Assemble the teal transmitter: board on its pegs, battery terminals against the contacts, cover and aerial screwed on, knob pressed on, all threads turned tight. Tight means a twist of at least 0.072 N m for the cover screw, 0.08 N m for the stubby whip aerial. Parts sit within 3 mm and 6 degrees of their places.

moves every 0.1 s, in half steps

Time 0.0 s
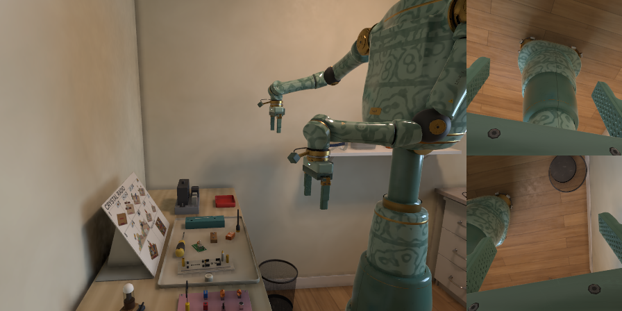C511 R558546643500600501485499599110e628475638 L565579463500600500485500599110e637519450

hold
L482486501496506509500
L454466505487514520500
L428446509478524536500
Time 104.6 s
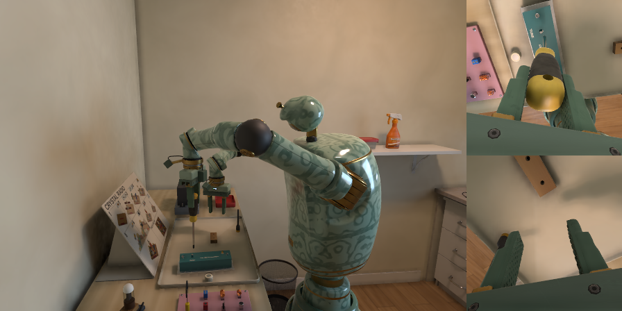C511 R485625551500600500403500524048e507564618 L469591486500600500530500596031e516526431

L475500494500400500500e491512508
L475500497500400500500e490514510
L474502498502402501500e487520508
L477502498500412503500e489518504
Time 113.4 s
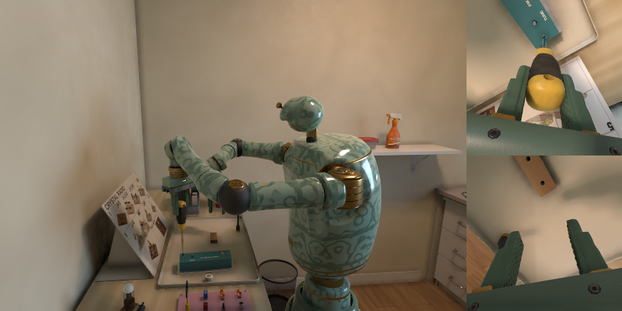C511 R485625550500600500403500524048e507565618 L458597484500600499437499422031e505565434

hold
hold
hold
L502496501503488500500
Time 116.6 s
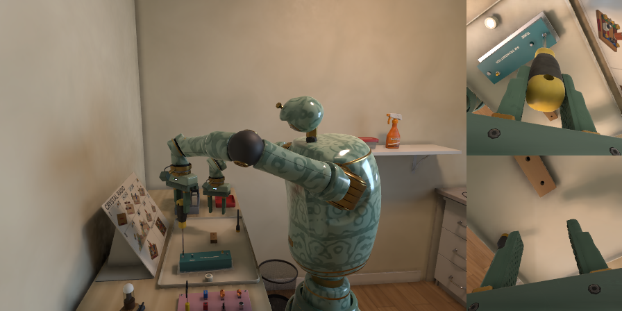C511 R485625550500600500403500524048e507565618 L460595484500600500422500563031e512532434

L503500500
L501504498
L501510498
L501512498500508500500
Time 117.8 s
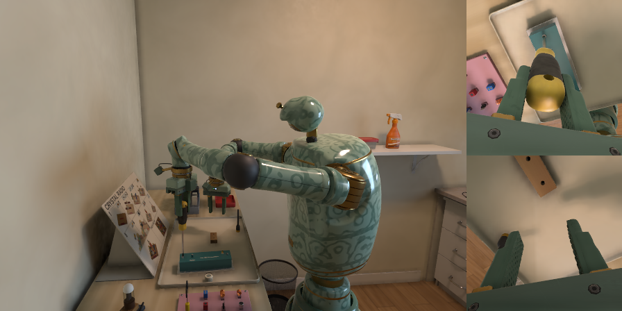C511 R485625550500600500403500524048e507565618 L460597482499600500545501589031e508547428

L496506495500620500500
L498506496500620500500
L497506498500620500500
L496506499500622500500
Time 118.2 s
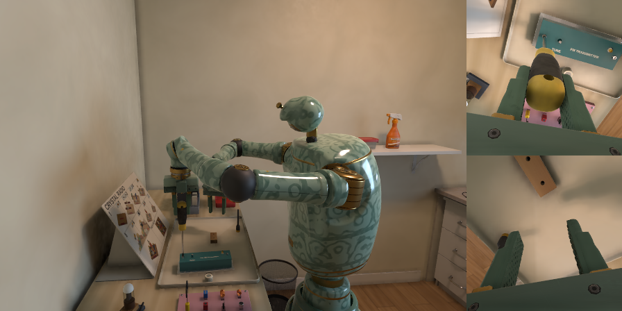C511 R485625550500600500403500524048e507565618 L459597482499600500599501510031e507555428

L494506501500622500500
L496506502500620500500
L498506503500620500500
L498506503500622500500
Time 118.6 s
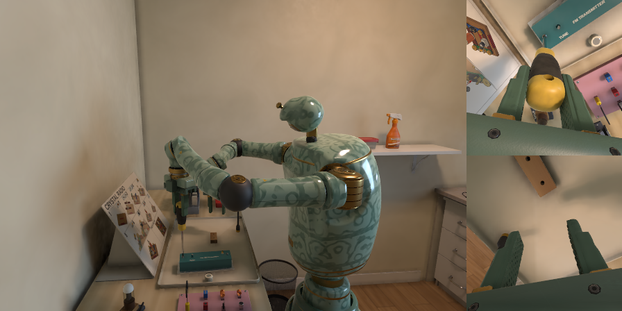C511 R485625551500600500403500524048e507565618 L458597482499600499570500429031e505562431

L499506504501622498500
L499506504501620498500e498520509
L501506506500620500500e500508503
L502506504500620500500e500504500
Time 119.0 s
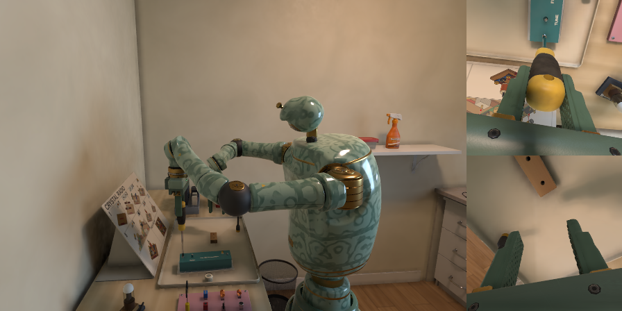C511 R485625550500600500403500524048e507565618 L458597483499600499488499401031e505566433

L502506504500622500500e500504500
L502506504501614498500e500502500
L503506502501572498500
L502506501500526500500
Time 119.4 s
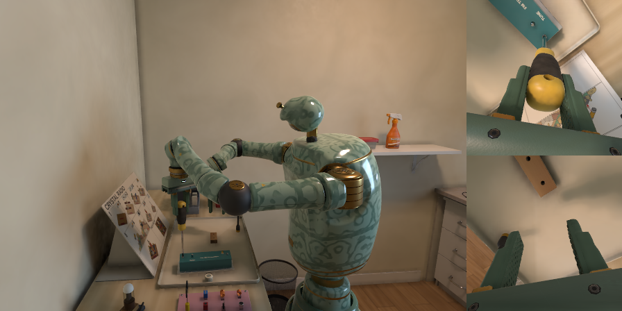C511 R485625550500600500403500524048e507565618 L458597484499600500424499435031e505565433

hold
hold
L501496498501486498500
L501488498501468498500
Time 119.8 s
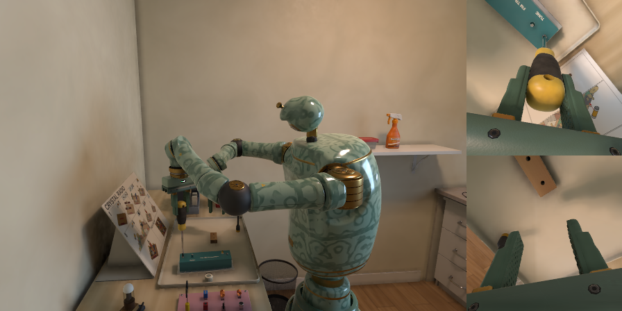C511 R485625550500600500403500524048e507565618 L458597484499600500425499434031e505565433

L501488498500434500500
L500492497499402502500
L500496497500388500500
L501498496502384501500
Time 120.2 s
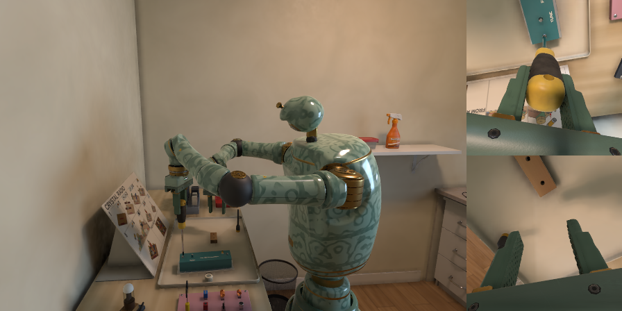C511 R485625551500600500403500524048e507564618 L458596483500600499470499405031e506558431

L502498494500384500500
L504498495500384500500
L502498497500384500500
L504498498500384500500
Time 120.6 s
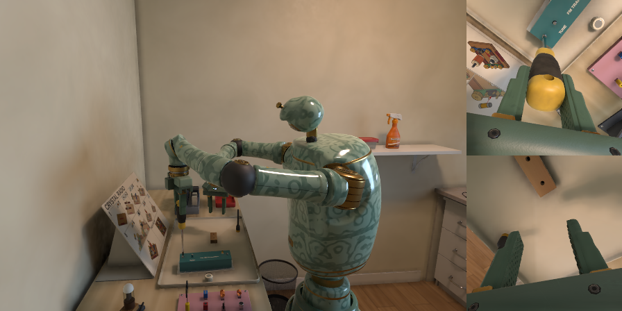C511 R485625550500600500403500524048e507565618 L458596482500600500563500422031e507550430

L505498496500384500500
L507498498500386500500
L506498499500384500500
L507498500500384500500
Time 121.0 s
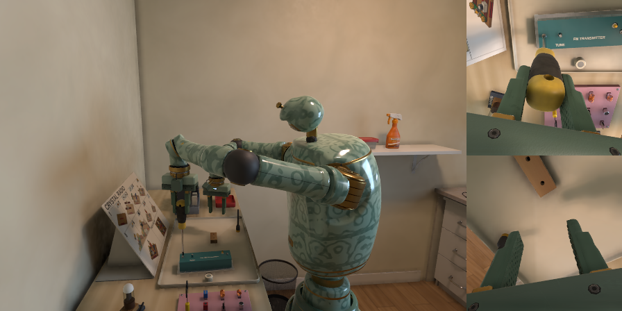C511 R485625550500600500403500524048e507565618 L459596482500600500599500487031e509542430

L506498502500384500500
L506498502500384500500e513458512
L505498504500384500500
L503496502500384500500
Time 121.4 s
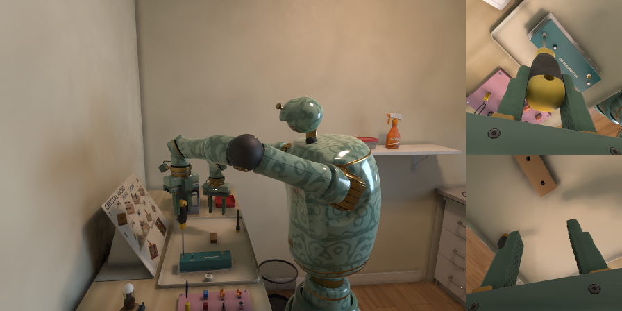C511 R485625550500600500403500524048e507565619 L460596482500600500566500576031e512534432

L502496504500384503500e504484508
L504498505500384503500e499498502
L502500504502386501500e499500502
L499500504501386498500e501498506
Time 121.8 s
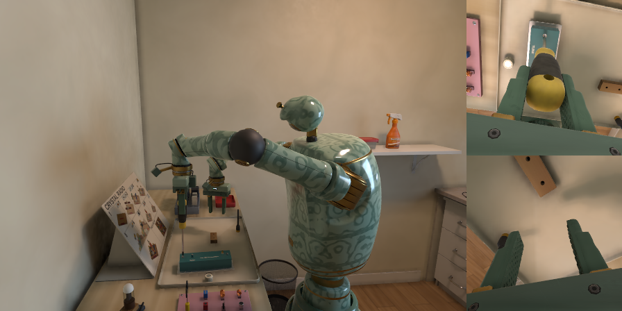C511 R485625550500600500403500524048e507564618 L460596483499600500485500599031e512531433

L499498504500384500500e497502508
L499496504500392500500e499504502
L500498503502432501500e498506496
hold
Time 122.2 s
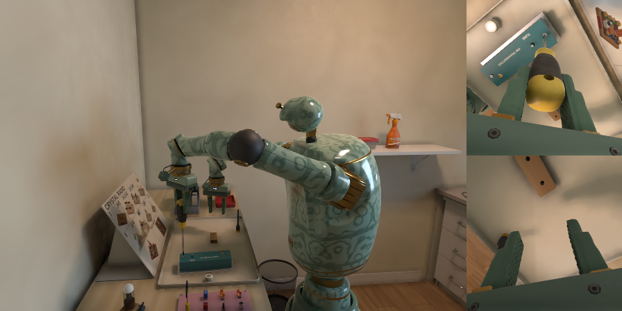C511 R485625551500600500403500524048e507564618 L460595484500600500423500564031e512532434

L501498498500496500500
hold
hold
L502508501
